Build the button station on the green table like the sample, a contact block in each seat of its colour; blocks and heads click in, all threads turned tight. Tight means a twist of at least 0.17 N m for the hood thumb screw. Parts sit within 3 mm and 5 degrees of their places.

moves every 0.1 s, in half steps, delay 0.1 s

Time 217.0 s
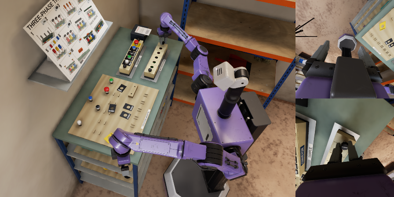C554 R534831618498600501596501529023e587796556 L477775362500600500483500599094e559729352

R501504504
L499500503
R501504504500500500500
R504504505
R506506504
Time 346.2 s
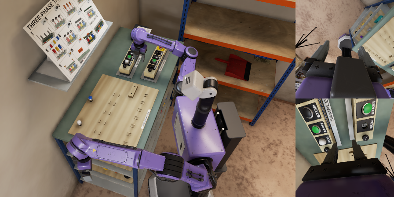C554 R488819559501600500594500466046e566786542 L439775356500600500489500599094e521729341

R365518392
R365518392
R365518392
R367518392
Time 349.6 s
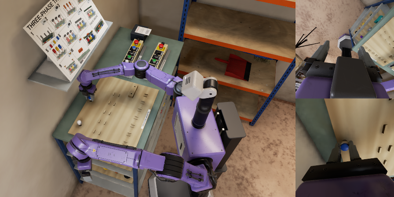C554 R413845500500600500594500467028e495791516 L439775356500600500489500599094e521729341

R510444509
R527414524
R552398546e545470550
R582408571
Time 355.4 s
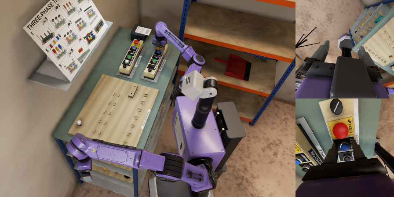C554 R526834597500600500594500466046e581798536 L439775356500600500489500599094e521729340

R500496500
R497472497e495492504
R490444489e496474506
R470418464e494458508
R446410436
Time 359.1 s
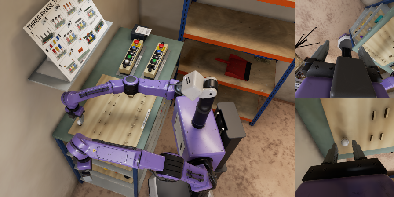C554 R401837454500600500594500466046e480789483 L439775356500600500489500599094e521729340

hold
R500510500
R502522499
R502536499
R500538500
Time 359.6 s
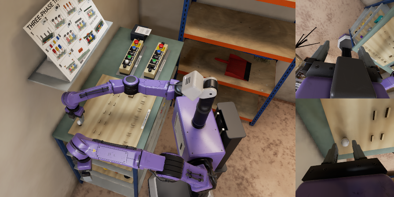C554 R401839454500600500594500466046e480789483 L439775356500600500489500599094e521729340

R500534500
R500526500
hold
hold
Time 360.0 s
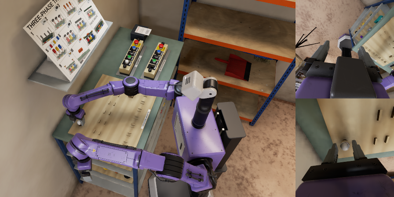C554 R401844454500600500594500466046e480792483 L439775356500600500489500599094e521729340

hold
hold
R500500500500500500472
hold
hold
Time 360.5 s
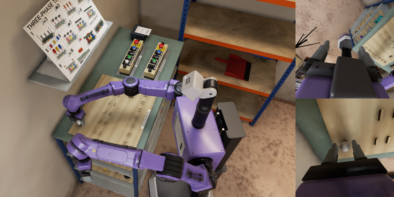C554 R401845454500600500594500466034e480792483 L439775356500600500489500599094e521729340

hold
R506488504
R516466516e508496535
R536448536
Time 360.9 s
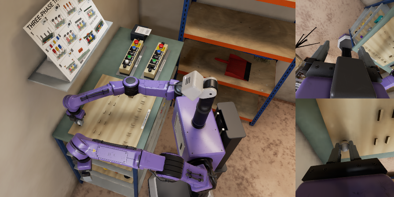C554 R402844454500600500594500467028e480792484 L439775356500600500489500599094e521729340

R562442563
R588448590
R607458607e577490653
R618468616e591496646
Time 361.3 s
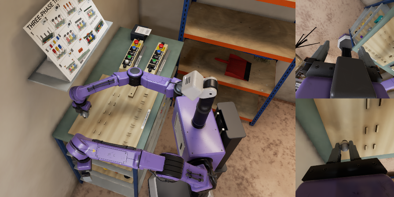C554 R412835465499600500594502466028e485790500 L439776356500600500489500599094e521729340

R621474617
R622478619
R622480619
R624482618
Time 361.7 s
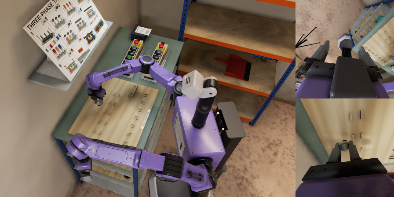C554 R432831484499600500594501466028e502789524 L439775356500600500489500599094e521729340

R624480618499502496500
R622480619
R622480619
R622482619
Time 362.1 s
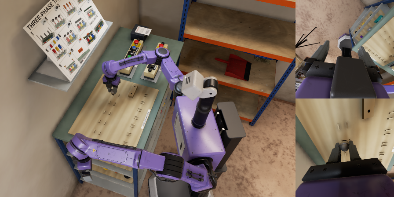C554 R453828504499600500594501466028e525786538 L439775356500600500489500599094e521729340

R622480619
R622480619e652492511
R622480619e645490498
R622480619
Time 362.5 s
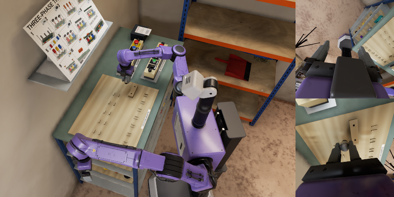C554 R473824524499600500594501466028e550785543 L439775356500600500489500599094e521729340

R622480619
R619480617
R616484614
R607490607
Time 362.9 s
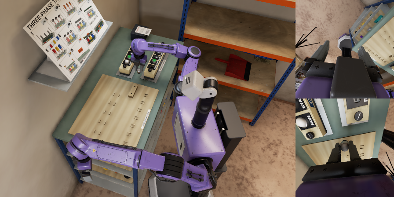C554 R493821543500600500594500466028e573785540 L440775356500600500489500599094e521729340

R596498594
R577506577500502500500
R561516559
R542522541
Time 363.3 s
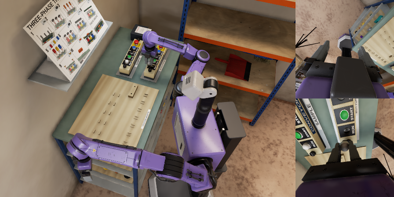C554 R509821558500600499594500465028e586787535 L440775356500600500489500599094e521729340

R525522523
R510516511
hold
hold
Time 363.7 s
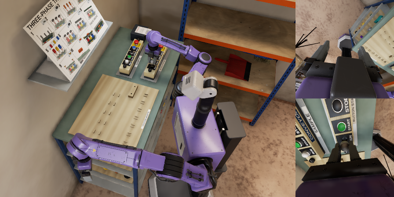C554 R513824562500600499594500465028e589790533 L440775356500600500489500599094e521729340

hold
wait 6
R500514500
R500528500
R500542500
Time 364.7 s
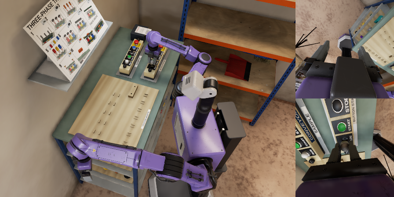C554 R513825562500600500594500465028e589790533 L439775356500600500489500599094e521729340

R499544498
R499538498e502528495
R500526500
R501524502
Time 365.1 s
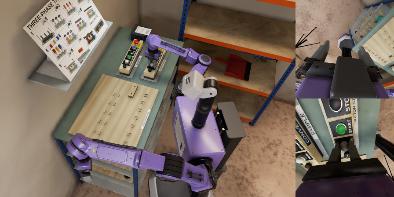C554 R513832562500600500594500465028e589794532 L440775356500600500489500599094e521729340

R499526503499500498500
R499530504
R500534506
R500534506
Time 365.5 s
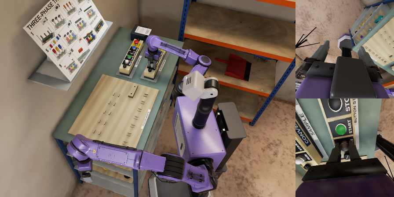C554 R513833562500600501594500465028e589796532 L440775355500600500489500599094e521728340

R500524506
R499514504
R501502502
R500500500
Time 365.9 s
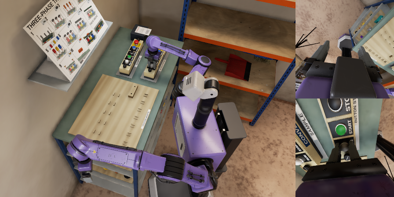C554 R513834562500600500594500465028e589796532 L440776355500600500489500599094e522728340

R500500500500500500500
hold
hold
hold
R500500500500500500540
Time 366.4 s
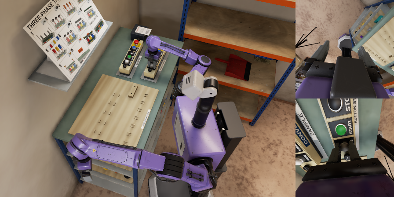C554 R513834562500600500594500465028e589796532 L440775356500600500489500599094e522728340

R500500500500500500540
R500500500500500500537
hold
R497488499
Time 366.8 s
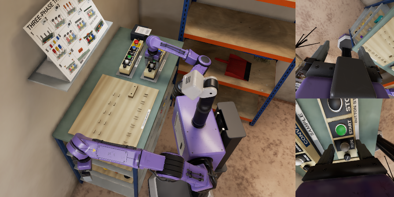C554 R513834562500600500594500465070e589796532 L439775356500600500489500599094e521728340

R495466498
R480440492
R460422482
R431422467
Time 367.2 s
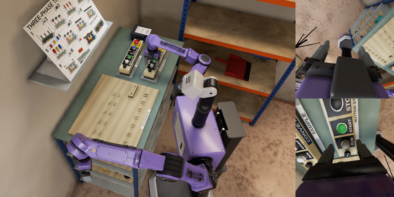C554 R512829562500600500594500465070e589793533 L440775356500600500489500599094e521728340

R404436455
R384456447
R374476442
R377490443
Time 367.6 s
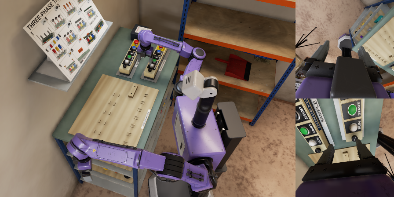C554 R498817556500600500594500465070e577784539 L440775356500600500489500599094e522728340

R384498445
R403506453
R426514464
R452518477
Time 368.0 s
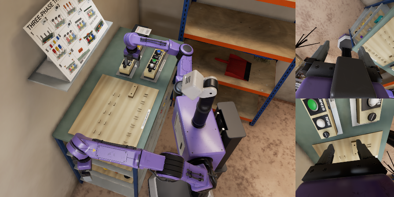C554 R478816547500600500594500465070e559783543 L439775356500600500489500599094e522728340

hold
hold
hold
hold
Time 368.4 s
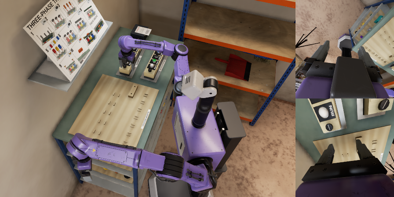C554 R472819544500600500594500465070e553783543 L439775356500600500489500599094e522728340

hold
hold
hold
hold
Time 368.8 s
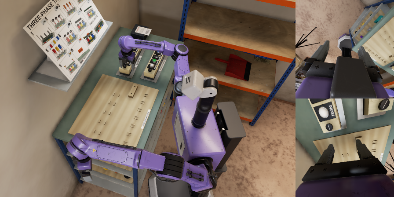C554 R472819544500600500594500465070e554783543 L439775356500600500489500599094e521728340

hold
hold
hold
hold
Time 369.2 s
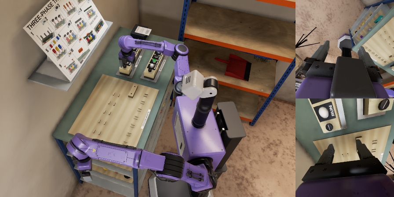C554 R472819544500600500594500465070e554783543 L439775356500600500489500599094e521728340

done
